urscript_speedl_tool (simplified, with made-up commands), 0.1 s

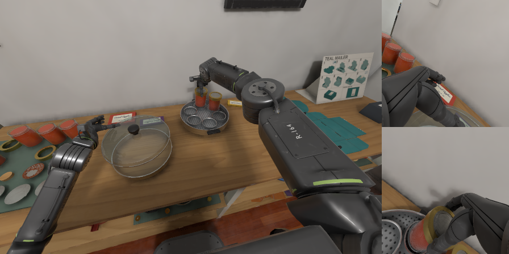R 56 374 667, 2 100 10, -15 -9 98, 68, tips 13 -4 105, 20 77 106, 5 78 106, -8 36 47, -18 35 43. L -339 358 390, 44 29 85, 89 0 -46, 81, tips 13 10 103, 18 -88 105, 4 -90 105, -11 -90 103, -24 -88 86. Base. Head -11 45. Camera 1280, 0 71 71, 100 0 0

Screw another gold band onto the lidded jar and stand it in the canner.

right: speedl(in_tool([0.003, -0.004, 0.039, 0.00, 0.00, 0.00]), a=5)
right: rq_move(87)
right: set_thumb([0.000, 0.000, 0.000])
right: set_index([0.000, 0.000, 0.000])
right: set_middle([0.000, 0.000, 0.000])
right: set_ring([0.000, 0.000, 0.000])
right: set_little([0.000, 0.000, 0.000])
left: speedl(in_tool([0.000, 0.000, 0.000, 0.00, 0.00, 0.00]), a=5)
left: rq_move(0)
left: set_thumb([0.000, 0.000, 0.000])
left: set_index([0.000, 0.000, 0.000])
left: set_middle([0.000, 0.000, 0.000])
left: set_ring([0.000, 0.000, 0.000])
left: set_little([0.000, 0.000, 0.000])
set_base([0.000, 0.000, 0.00])
set_head([0.00, 0.00])
